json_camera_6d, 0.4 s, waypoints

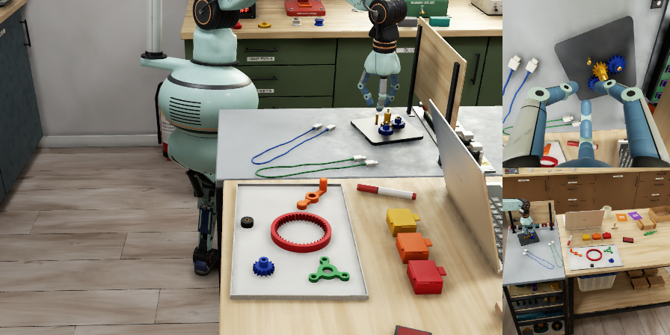R 348 -176 1665, 1 88 48, 84 26 -49, 29, tips 0 -23 147, 19 11 146, -20 11 147. Base. Camera 1621, 0 -88 -48
{"arm": {"position": [0.348, -0.176, 1.665], "rotation": [0.550, -0.401, 0.733, 0.835, 0.257, -0.486], "gripper": 0.029, "thumb": [0.000, -0.023, 0.147], "index": [0.019, 0.011, 0.146], "middle": [-0.020, 0.011, 0.147]}, "base": [0.000, 0.000, 0.000]}

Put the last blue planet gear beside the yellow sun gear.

{"arm": {"position": [0.348, -0.176, 1.665], "rotation": [0.550, -0.401, 0.733, 0.835, 0.260, -0.485], "gripper": 0.029, "thumb": [0.000, -0.022, 0.146], "index": [0.020, 0.011, 0.146], "middle": [-0.020, 0.011, 0.147]}, "base": [-0.003, 0.002, 0.000]}
